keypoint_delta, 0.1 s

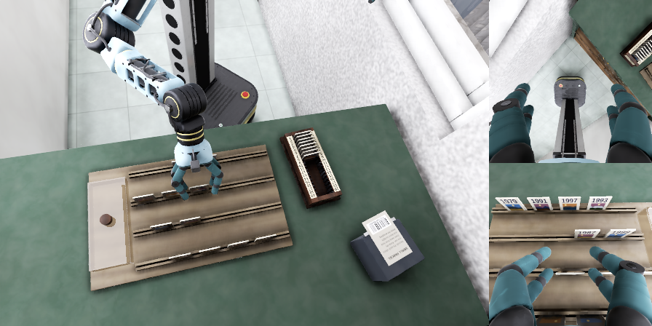R -48 675 217, 12 82 -56, -98 0 -21, 54, tips 19 -35 131, 19 35 131, -19 36 131, -19 -35 131. L 362 424 679, 0 100 0, -54 0 -84, 112, tips 19 66 131, 19 -66 131, -19 -66 131, -19 66 131. Base. Camera 759, 9 92 39, 100 -10 0

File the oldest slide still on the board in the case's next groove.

R500513502496500499505500501t500500500i500500500m500500500r500500500 L500500500500500500500500500 B500500500
